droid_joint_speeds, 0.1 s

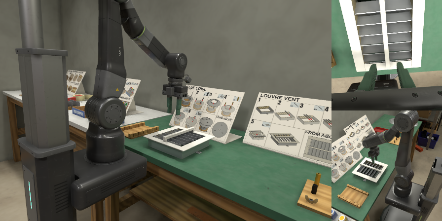R joints 6 11 111 0 58 -4, 362 -97 1035, 0 0 -100, -3 -100 0, 40. Torso joints 483. Base. Camera -410 -670 1249, 76 61 -21, 63 -77 5

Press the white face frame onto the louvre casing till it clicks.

done
